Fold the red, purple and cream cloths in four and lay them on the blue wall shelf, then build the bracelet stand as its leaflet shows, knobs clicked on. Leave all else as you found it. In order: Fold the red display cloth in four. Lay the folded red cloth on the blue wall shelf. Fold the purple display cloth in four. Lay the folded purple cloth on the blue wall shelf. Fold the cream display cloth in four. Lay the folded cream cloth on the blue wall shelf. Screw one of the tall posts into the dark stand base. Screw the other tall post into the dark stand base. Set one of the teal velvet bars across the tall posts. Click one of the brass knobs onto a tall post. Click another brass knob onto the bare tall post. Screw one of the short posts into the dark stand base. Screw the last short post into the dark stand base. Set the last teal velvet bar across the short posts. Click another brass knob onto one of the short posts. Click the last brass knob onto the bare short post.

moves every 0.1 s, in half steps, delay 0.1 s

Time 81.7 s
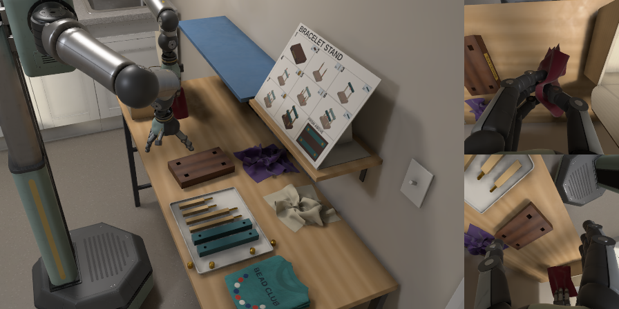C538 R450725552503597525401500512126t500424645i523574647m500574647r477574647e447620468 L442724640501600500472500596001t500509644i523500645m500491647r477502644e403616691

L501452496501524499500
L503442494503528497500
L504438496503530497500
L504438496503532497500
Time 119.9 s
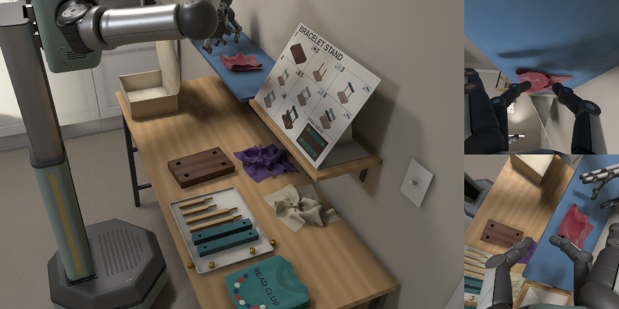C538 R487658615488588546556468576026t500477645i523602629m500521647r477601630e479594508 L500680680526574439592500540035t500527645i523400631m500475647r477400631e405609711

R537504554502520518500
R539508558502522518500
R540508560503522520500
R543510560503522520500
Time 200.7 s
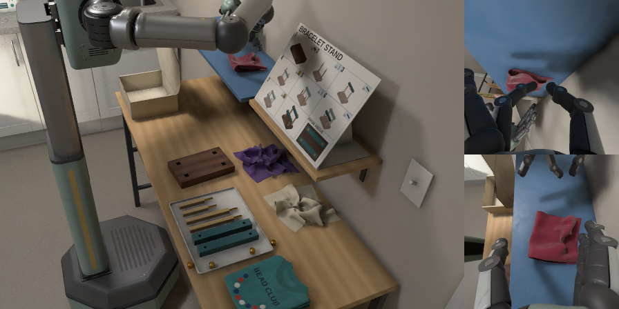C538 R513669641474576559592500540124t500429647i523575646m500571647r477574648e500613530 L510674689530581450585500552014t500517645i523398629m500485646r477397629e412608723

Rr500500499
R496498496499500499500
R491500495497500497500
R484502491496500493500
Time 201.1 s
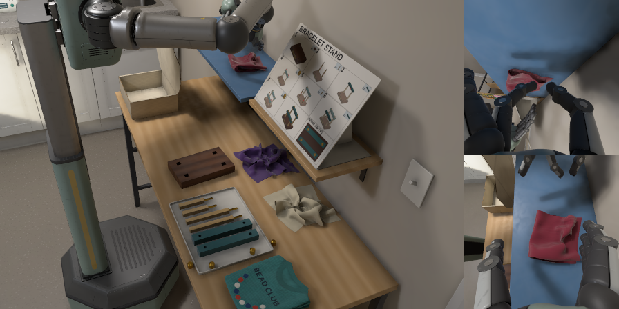C538 R512669641475577559592500540126t500424645i523574646m500574647r477574647e500612530 L510674689530581450585500552014t500517645i523398629m500485646r477397629e412608723

R477502484494500486500
R470504480491498480500
R462510476488498478500e497480494
R460516476485500475500
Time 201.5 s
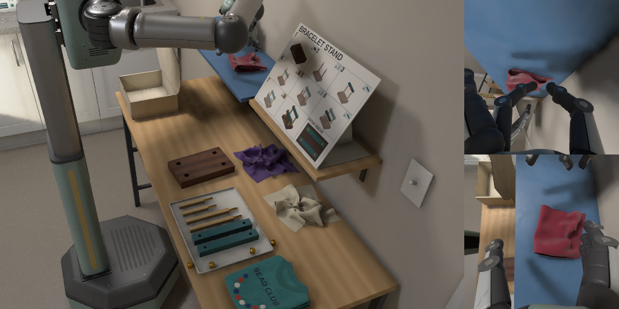C538 R508671638483582554591492541126t500424645i523574646m500574647r477574646e499611527 L510674689530581450585500552014t500517645i523398629m500485646r477397629e412608723

R462520476485500472500
R465522478485498472500
R470524480484498474500
R474522484484500474500
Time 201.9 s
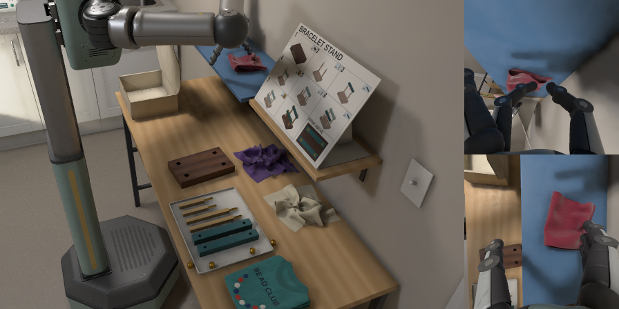C538 R500676633501590545588478543126t500424645i523574646m500574647r477574646e499607527 L510674689530581450585500552014t500517645i523398629m500485646r477397629e412608723

R477526487485500472500
R481528488485498475500
R487530490485500481500
R490532493488500486500
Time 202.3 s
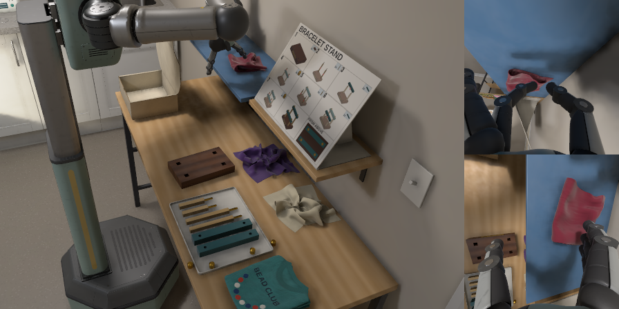C538 R496682630517592534582467547126t500424645i523574646m500574647r477574646e500605534 L510674689530581450585500552014t500517645i523398629m500485646r477397629e412608723

R490538493487500490500e501498542
R493538493488500492500e498486542
R496532496490500493500e498484534
R496526496493500496500
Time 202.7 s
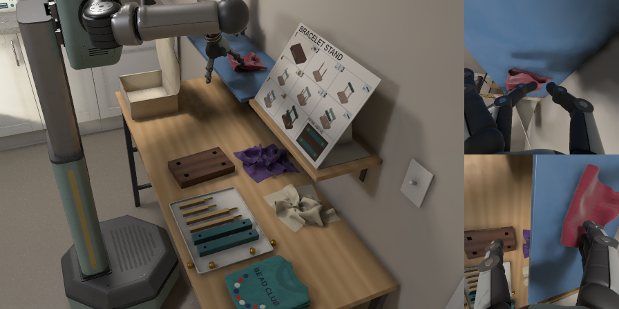C538 R495690629524594526580466549126t500424645i523574646m500574647r477574646e500604543 L510674689530581450585500552014t500517645i523398629m500485646r477397629e412608723

R497516497497500497500
R498508496499500499500
hold
R499498499
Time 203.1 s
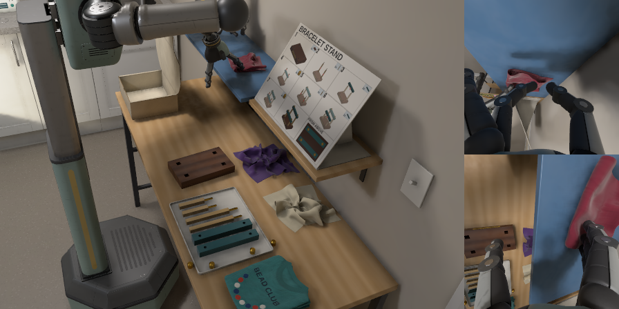C538 R495694629526594523579466550126t500424645i523574646m500574647r477574646e499604547 L509674689530581450585500552014t500517645i523398629m500485646r477397629e412608723

R499498499
hold
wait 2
R498498496
hold
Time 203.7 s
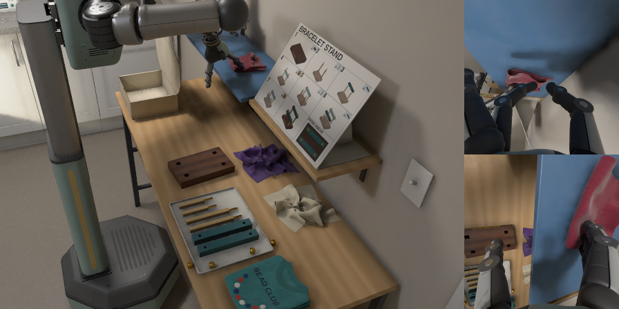C538 R495693629526594523579466550126t500424645i523574646m500574647r477574646e499604547 L509674689530581450585500552014t500517645i523398629m500485646r477397629e412608723

hold
hold
R499500499
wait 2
R498500496
hold
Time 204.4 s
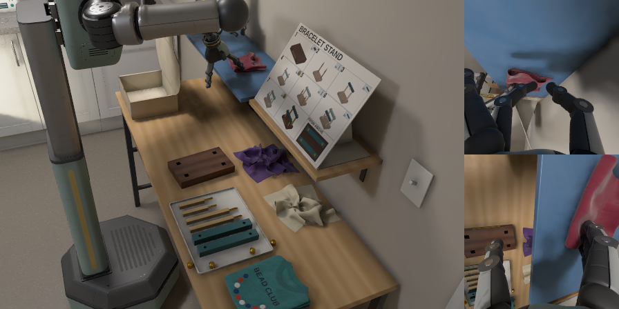C538 R495694629526594523579466550126t500424645i523574646m500574647r477574646e500604547 L510674689530581450585500552014t500517645i523398629m500485646r477397629e412608723

R499500499
hold
hold
hold
R497500497
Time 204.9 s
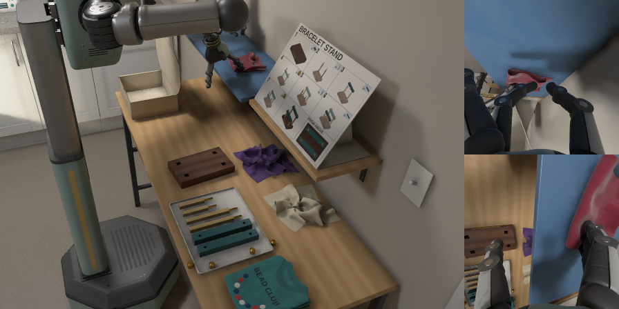C538 R495694629526594523579466550126t500424645i523574646m500574647r477574646e500604547 L510674689530581450585500552014t500517645i523398629m500485646r477397629e412608723

hold
R498502496
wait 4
R499500499
hold
R497500497
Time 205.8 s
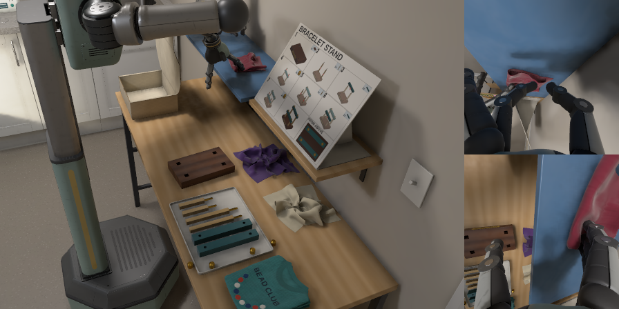C538 R495695629526594523579466550126t500424645i523574646m500574647r477574646e500605547 L509674689530581450585500552014t500517645i523398629m500485646r477397629e412608723

R497500497
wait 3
R499500499
hold
R497502497
hold
hold
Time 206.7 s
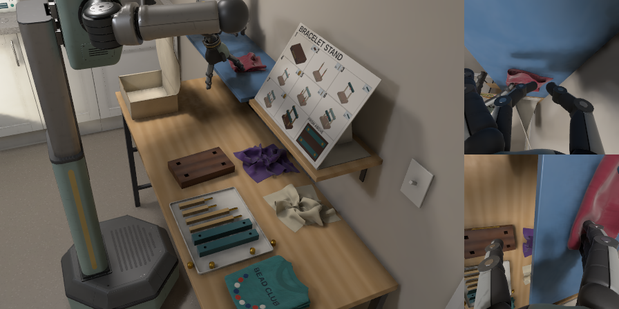C538 R495695629526594523579466550126t500424645i523574646m500574647r477574646e500605547 L510674689530581450585500552014t500517645i523398629m500485646r477397629e412608723

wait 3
R499500499
hold
hold
R498500496
hold
hold
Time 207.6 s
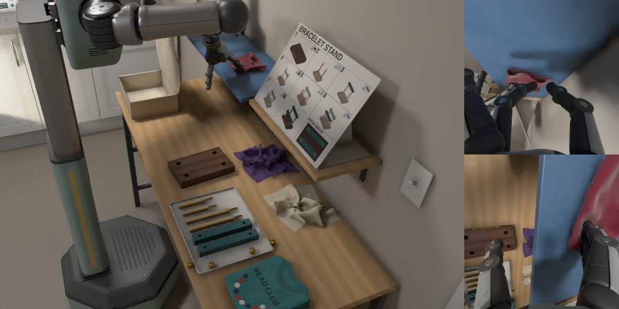C538 R495696629526594523579466550126t500424645i523574646m500574647r477575646e500605547 L510674689530581450585500552014t500517645i523398629m500485646r477397629e412608723

hold
R499500499
R499502499
R499502499
R499502499
Rr500499501
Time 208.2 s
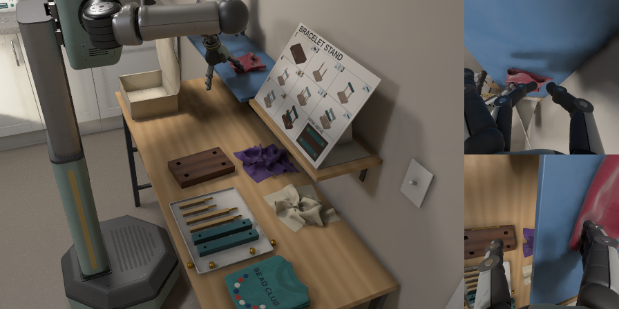C538 R495696629526594523579466550126t500424645i523574646m500574647r477575646e500606547 L509674689530581450585500552014t500517645i523398629m500485646r477397629e412608723

hold
R497500497r500498501
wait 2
R499496499r500497501
R499490499
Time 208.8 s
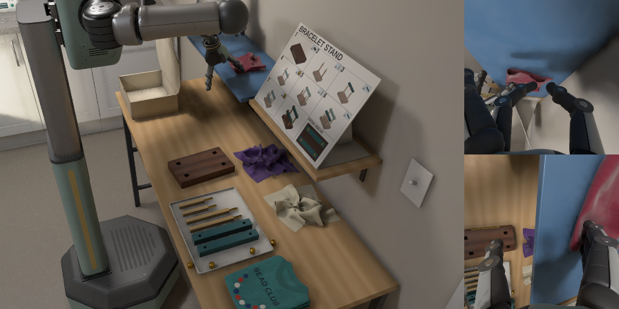C538 R495696629526594524579465550126t500424645i523574646m500574646r477575646e500606547 L510674689530581450585500552014t500517645i523398629m500485646r477397629e412608723

R497480497
R496472496r500499500
R496462496r500501500
R496454493e493454499
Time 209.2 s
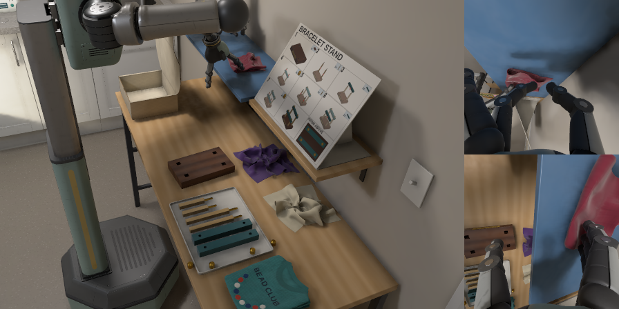C538 R495693629526594524579466550126t500424645i523574646m500574647r477573647e500604546 L510674689530581450585500552014t500517645i523398629m500485646r477397629e412608723

R491454492500494500500e491446492
R488456489500488500500e491458486
R485460483500482500500e494474475
R484462479500480500500
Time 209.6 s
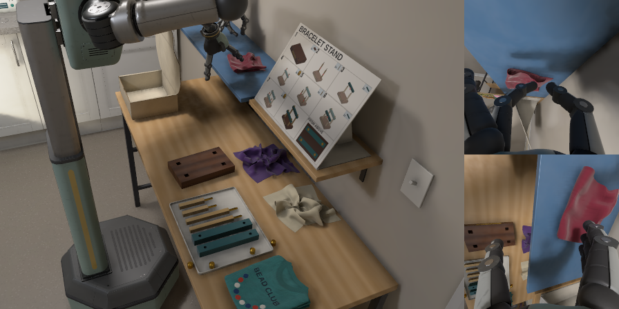C538 R493684628525594524577466554126t500424645i523574646m500574647r477574647e498594544 L509674689530581450585500552014t500517645i523398629m500485646r477397629e412608723

R482468478500482500500
R482476481500486500500
R485484486499490501500
R491490492499494501500
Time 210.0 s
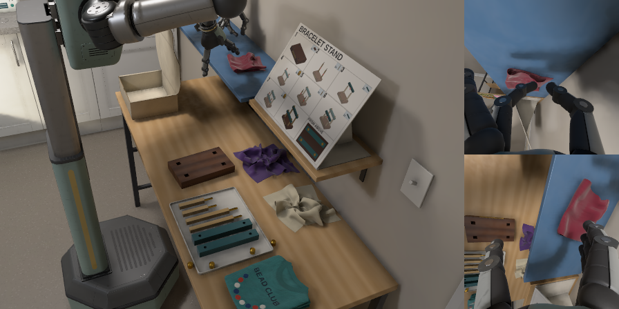C538 R490677624522594528569465564126t500424645i523574646m500574647r477574647e497591537 L510674689530581450585500552014t500517645i523398629m500485646r477397629e412608723

R496494496
hold
hold
Lt500506500i500505504m500497500
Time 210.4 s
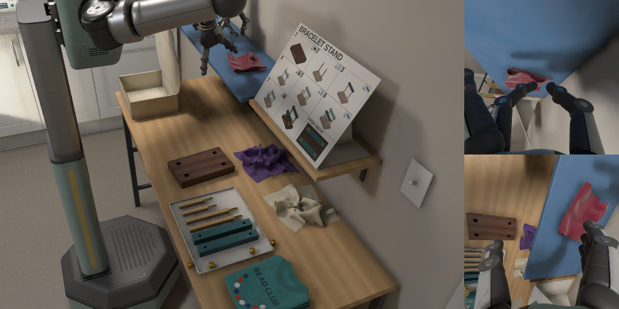C538 R489675623520594528567466566126t500424645i523574646m500574647r477574647e497590536 L510674689530581450585500552014t500517645i523398629m500485646r477397629e412608723

Li500506505r500506505
Lt500506500i500506505m500497500
Lt500506500i500506505m500496500r500506505
Li500506504m500496500r500506505
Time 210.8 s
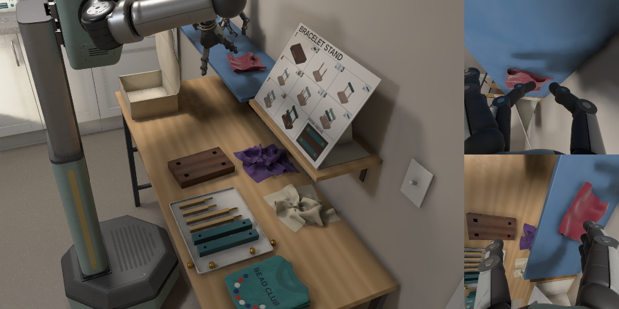C538 R489675623520594528567466566126t500424645i523574646m500574647r477574647e497590536 L510674689530581450585500552022t500522645i523404634m500482646r477402633e412608723

Li500506504m500496500r500506505
Li500506504m500495500r500506505
Li500507504r500506504
Li500507504r500506504
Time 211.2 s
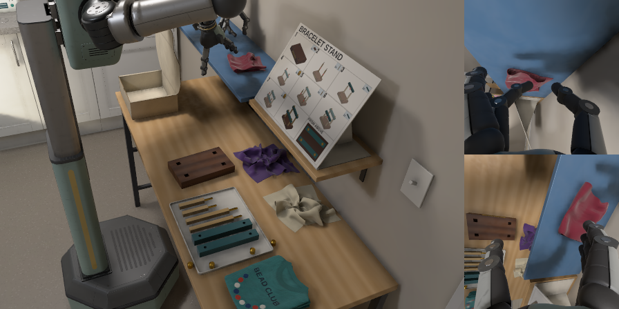C538 R489675623520594528567466566126t500424645i523574646m500574647r477574647e497590536 L510674689530581450585500552031t500526645i523411639m500477646r477409639e412608723

Li500507504r500506504
Li500507504r500507504
Li500507503r500507504
Rt500499499i500502499m500502499r500502499 Li500507503r500507504
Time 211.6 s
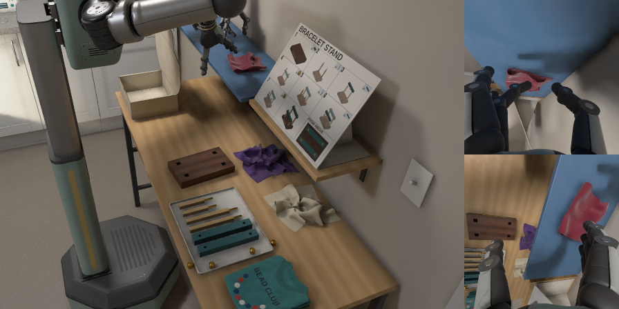C538 R489675623520594528567466566126t500424645i523574646m500574647r477574647e497590536 L510674689530581450585500552033t500526645i523419644m500476646r477418644e412608723

Rt500496498i500496501m500497501r500499500 Li500507503r500507503
Rt500506503i500494502m500494502r500494502 Li500507503r500507503
Rt500508504i500494502 Li500507503r500507503
Ri500494502m500494502r500494502 Li500507503r500507503
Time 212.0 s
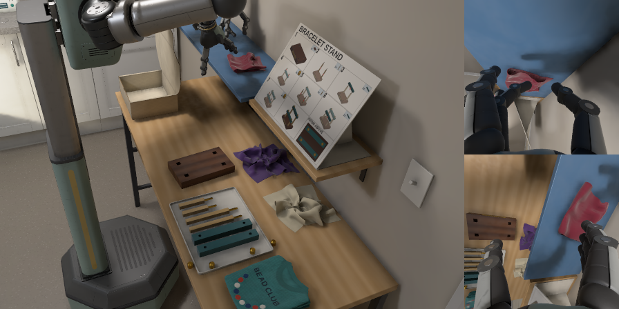C538 R489675623520594528567466566126t500424645i523571647m500571648r477571648e497590536 L510674689530581450585500552033t500526645i523427647m500476646r477427648e412608723

Rt500508503i500494502m500494502r500494502 Li500507502r500507503
Rt500505502i500494502m500494502r500494502 Li500507502r500507503
Ri500494502m500494502r500494502 Li500507502r500507502
Rt500503501i500494502m500494502r500494502 Li500507502r500507502
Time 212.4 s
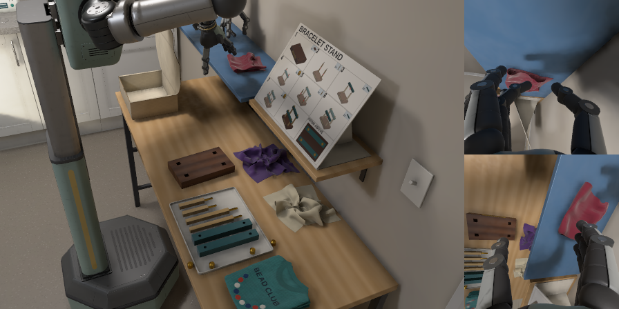C538 R489675623520594528567466566114t500432649i523564650m500564650r477565650e497590536 L510674689530581450585500552032t500526645i523436650m500476646r477434652e412608723

Ri500494501m500494501r500494501 Li500507502r500507502
Ri500494501m500494501r500494501 Li500507502r500507502
Rt500501500i500494501m500494501r500494501 Li500507501r500507502
Rt500502500i500494501m500494501r500494501 Li500508501r500508501
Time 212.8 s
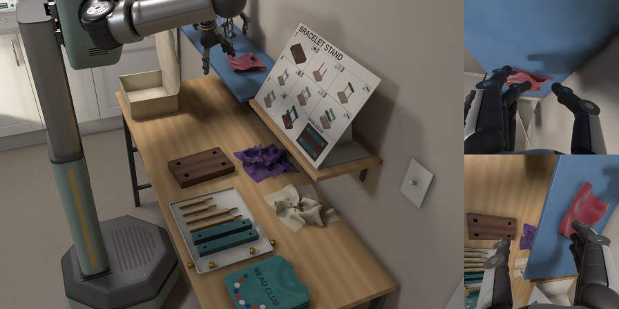C538 R489675623520594528567466566104t500435650i523557651m500557652r477558652e497590536 L510674689530581450585500552033t500526645i523444652m500476646r477447655e412608723

Ri500494501m500494501r500494501 Li500508501r500508501
Rt500503501i500494501m500494501r500494501 Li500508501r500508501 B497494500
Rt500504501i500494501m500494501r500494501 Li500508501r500508501 B491484500
Rt500504501i500494501m500494501r500494501 Li500508500r500508501 B485473501
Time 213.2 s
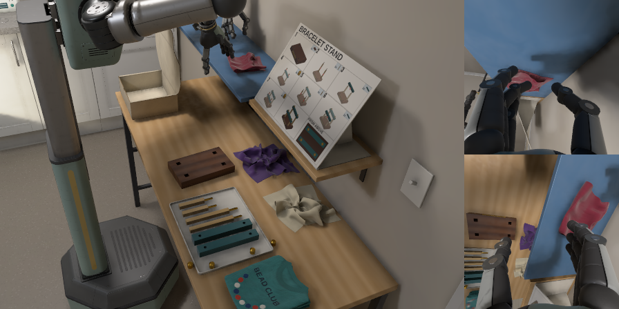C538 R489676623520594527567466566095t500437650i523550652m500550653r477551653e497590535 L509675688530581450585501552033t500526645i523453653m500476646r477457657e412608722

Ri500494500m500494500r500494500 L497492483501500499500i500508500r500508500 B480463500
Rt500503500i500494500m500496500r500494500 L497492483i500508500r500508500 B475455500
Ri500494500m500497500r500494500 Li500507500r500508500 B471449500
Rt500503500i500494500m500497500r500494500 Li500507500r500508500 B469445500
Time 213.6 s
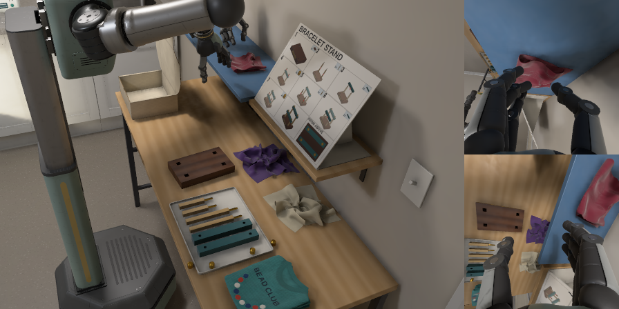C538 R487675602520594528567466566085t500441651i523543653m500544653r477544653e495590517 L508674668531581450585500552033t500526645i523462653m500476646r477467657e410608706

Rt500504501i500494500r500494500 Li500507500r500508500 B469444500
Rt500505501i500494500m500498500r500494500 Li500507499r500508499 B470445500
Ri500494500m500498500r500494500 Li500507499r500508499 B473450500
R499500501t500503500i500494500r500494500 Li500507499r500508499 B475455500
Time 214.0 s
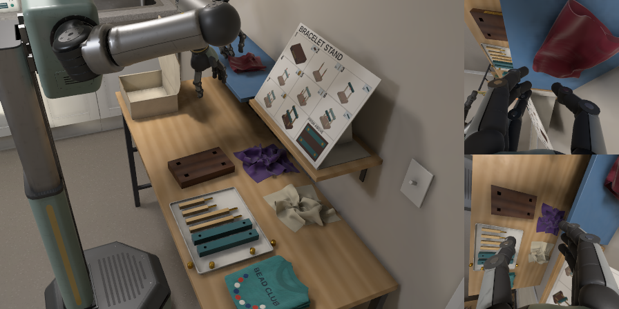C538 R485675574520594528567466566079t500445651i523536653m500542653r477537653e493590491 L505674640531581450585500552033t500526645i523471653m500476646r477477657e407608678

Rt500502500i500494500r500494500 Li500507499r500508499 B479462500
Rt500502500i500494500r500494500 Li500507499r500508499 B484471500
Rt500503499i500494499r500494499 Li500507499r500507499 B490482500
Rt500503499i500494499r500494499 Li500507498r500505499 B496492500
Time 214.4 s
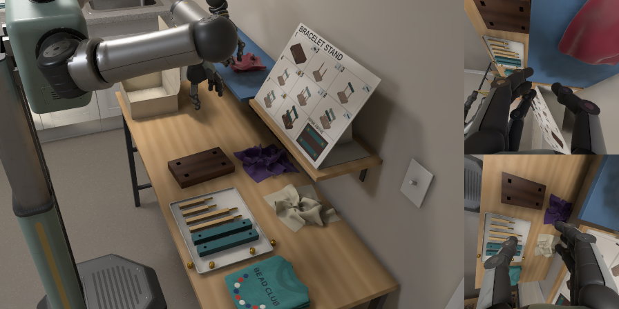C538 R483675556520594528567466565075t500448651i523530653m500541653r477530653e491590472 L503674622531581450585500552033t500526645i523479652m500476646r477486656e406608659

Rt500503500i500494499r500494499 Li500507498
Rt500505500i500494499r500494499 Li500507498
Rt500505500i500494499r500494499 Li500507498r500501499
Ri500494499r500494499 Li500507498
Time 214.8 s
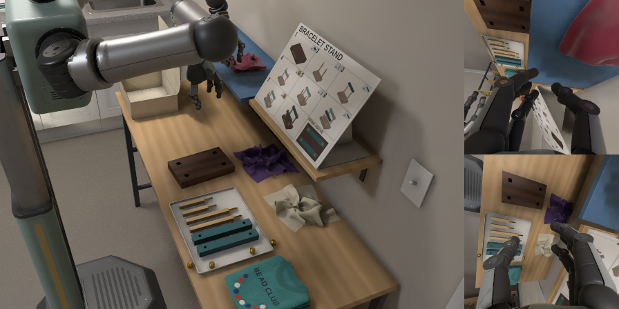C538 R483676558520594528567466566071t500452651i523523652m500541653r477523652e491590470 L504675623531581450585500552032t500526645i523487650m500476646r477489655e406608656

Rt500504500i500494499r500494499 Li500507498r500502499
Rt500504499i500494498r500494498 Li500507497r500503499
Ri500494498r500494498 Li500507497r500504499
Rt500503499i500494498r500494498 Li500507497r500503499
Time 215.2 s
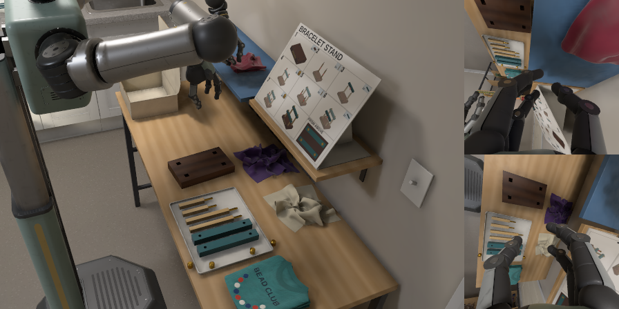C538 R483675556520594528567466566066t500457651i523516650m500541653r477516650e491590469 L503674622531581450585500552033t500526645i523495647m500476646r477492654e405608657

Rt500504499i500494498r500494498 Li500506497r500502499
Rt500505499i500494498r500494498 Li500506497
R497500494499498499500i500494498r500494498 L491496495i500506497r500501499
R495502490497494497500t500504499i500494498r500494498 L483496489501498501500i500506497r500502499
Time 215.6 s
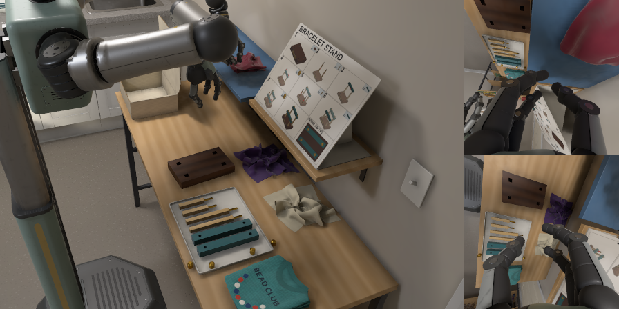C538 R483676557520594528567466566061t500461649i523509648m500541653r477509648e491590469 L503674623531581450585500552033t500526645i523502643m500476646r477495653e405608656

R494506486497490494500t500504499i500494498r500494498 L473498485503494503500i500506496r500502499
R494512483494486492500t500504499i500494498r500494498 L461498483503492503500i500506496r500502499
R495518479490480490500t500504499i500495498r500494498 L450498477504490504500i500506496r500502499
R496522477488474489500t500504498i500495497r500495497 L441498475506488505500i500505496r500502499
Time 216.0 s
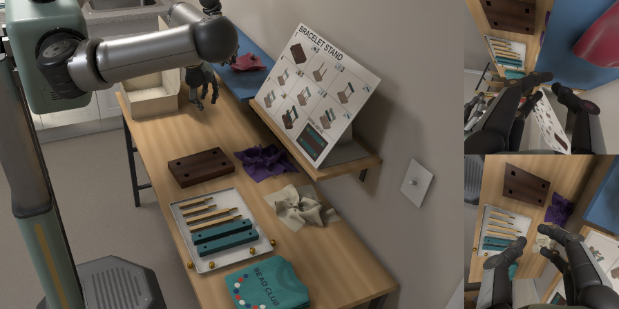C538 R483678554522594526559466573057t500466648i523502645m500541653r477502646e491590469 L497674619532582453583501556033t500526645i523509639m500476646r477497651e400609659

R496526475488472486500t500504498i500495497r500495497e499494504 L440500474506486505500i500504497r500502499
R498530473488474486500t500504498i500495497r500495497e495482511 L443502473506486505500i500503497r500502499
R501530476488474486500t500504498i500495497r500495497e498490511 L446502476506486505500r500502499
R501532479488472486500t500504498i500495497r500495497 L451502479506488505500i500502498r500502499
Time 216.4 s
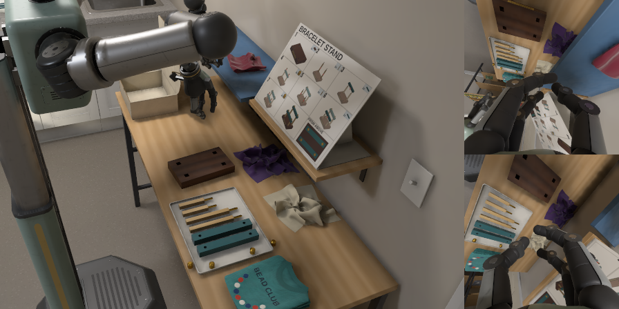C538 R482684549527594523540468586052t500470646i523496642m500541653r477496642e490589470 L485675614533586460576501565033t500526645i523514635m500476646r477499650e391609664

R502532480488472486500t500503499i500495497r500495497 L457502481504488504500i500501498
R505534480490472488500i500495497r500495497 L461508483503486506500i500501498r500501499
R507536481493470490500i500495497r500495497 L463518484503486503500i500501498r500501499
R508538483494470492500i500495497r500495497e509540467 L463532484503488500500i500501498r500501499
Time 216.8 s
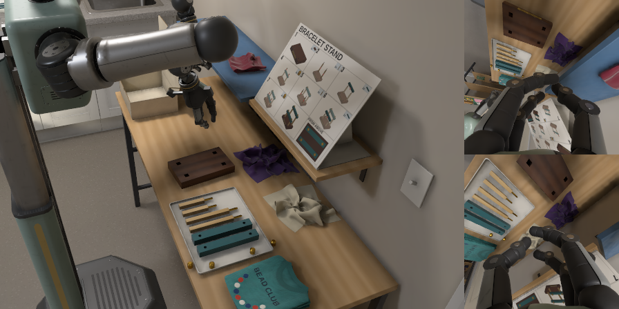C538 R483692545531593522517472594049t500473645i523490638m500541653r477490639e491591472 L476676611533588466569501572033t500526645i523516633m500476646r477501649e385610666

R511542483497468492500i500496497r500496497 L463548487504486498500i500501498r500502499
R512542484497468492500 L466562490503486497500i500501498r500502499
R515544487498468493500i500498498 L469574492501486499500i500501498r500502499
R515546490498468493500r500499498 L473580494501486499500i500501498r500501499e487530502
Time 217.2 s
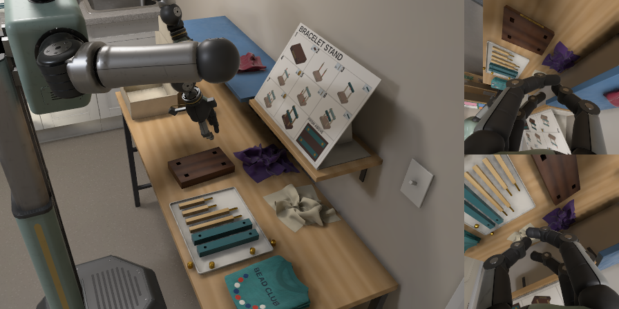C538 R486701542531591527493474596049t500474645i523486635m500541653r477486636e493600464 L468688609538588472561499579033t500526645i523517630m500476646r477502648e380615667

R514546491497468492500i500499498 L477580495503486497500i500501498r500501499
R515546492497468492500i500499498r500499498 L483576495503488497500i500501498r500501499
R515548495498468493500i500499498r500499498 L490572496501488499500i500501498r500501499
R517548497500468492500i500499498r500499498e498532470 L497566497500488497500i500501498r500501499
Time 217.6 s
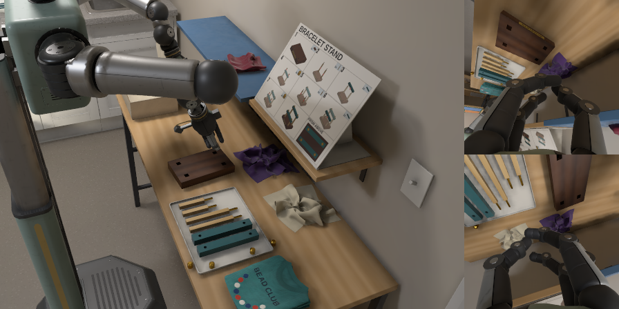C538 R490711541530590532469478592049t500474645i523485633m500541653r477485634e492609456 L464706608541588477553497585033t500526645i523518628m500476646r477504647e377622667

R520546499500468492500i500499498r500499498 L506562500498490496500i500501498r500501499
R521548501501468490500i500499498r500499498 L513562501498492496500i500501498r500501499
R524550504501468490500i500499498r500499498 L520562502497492497500i500501498r500501499
R528550505501468490500i500499498r500499498e494540483 L524560501497490497500i500501498r500501499
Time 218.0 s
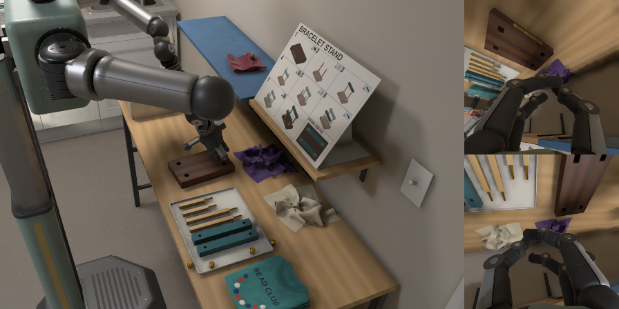C538 R495722541528588538447481583049t500474645i523483631m500541653r477483631e491616451 L467720609545587480547497588033t500526645i523519626m500476646r477505645e378630666

R531548508501466490500i500499498r500499498e491548480 L530558501497490494500i500501498r500501499
R531548508501466490500i500499498r500499498e491548489 L533558500497492494500i500501498r500501499
R533548509502468489500i500499498r500499498e497534506 L534556502497492497500i500501498r500501499
R534548513502470489500i500499498r500499498 L534552502497492497500i500501498r500501499
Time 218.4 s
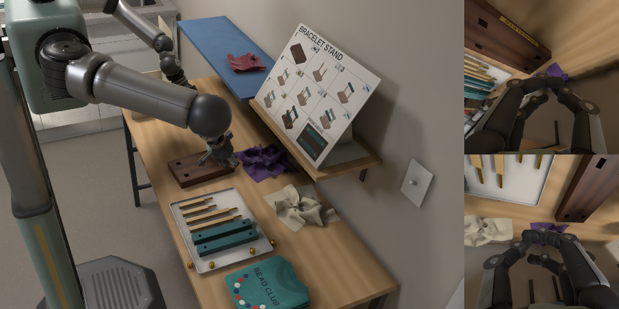C538 R502734543524586545427485567049t500474645i523482628m500541653r477482629e489625447 L474733609548586481541498591033t500526645i523520623m500476646r477507644e382637663

R537546519501470490500i500499498r500499498 L538550503497494497500r500501499e538526478
R539544523501472490500i500499498r500499498e502532532 L543548504499496499500i500500498r500501499
R543544527501474490500i500499498r500499498e501540537 L550546503i500500498r500501498
R545546531501474490500i500499498r500499498e501540545 L552544500500498500500i500500498
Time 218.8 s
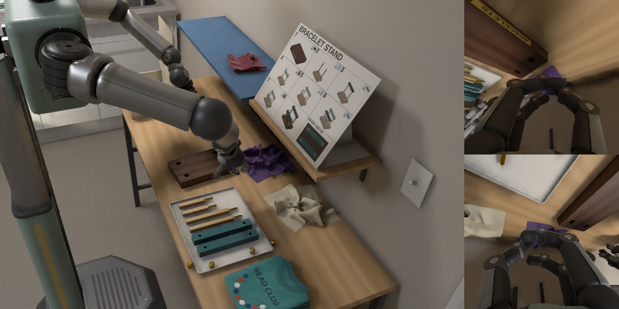C538 R511744547520584551414491550049t500474645i523481626m500541653r477481626e490631453 L483745610549585481537499593033t500526645i523521621m500476646r477508643e390643659

R548542537501474490500i500499498r500499498 L557542501499496501500i500501498r500501498
R546538538501476490500i500499498r500499498 L557540501i500501498r500502498
R545538540500478492500i500499498r500499498 L557538498499498499500i500501498r500502498
R541534541500484494500r500499498 L555534497i500500498r500502498
